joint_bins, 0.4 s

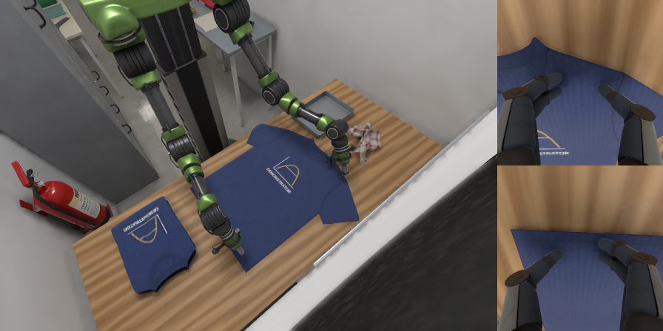R joints 9 33 61 12 -56 160, 729 -305 33, 0 0 -100, -99 -13 0, 54, tips 0 -36 145, 12 35 146, -12 35 146. L joints 9 35 58 14 -55 158, 737 304 33, 0 0 -100, 99 -16 0, 54, tips 0 36 145, 12 -35 147, -12 -35 147. Torso joints 620. Base. Camera 996 -322 1049, -46 26 -85, 60 80 -8

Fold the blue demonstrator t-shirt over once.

128 129 125 128 130 127 108 128 128 128 128 128 128 128 128 128 128 128 126 128 131 129 110 128 128 128 128 128 128 128 128 128 128 128 128 128
